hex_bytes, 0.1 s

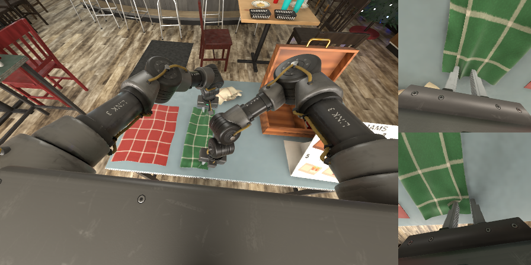R 40 636 195, -18 98 2, 98 18 -10, 27. L 47 637 522, -1 98 19, -99 -3 10, 27. Base. Head 6 60. Camera 654, 0 87 50, 100 0 0

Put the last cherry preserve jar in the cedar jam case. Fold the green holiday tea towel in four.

8008197F5800800800BC17FF7E77FB800800800BC5800800800800800
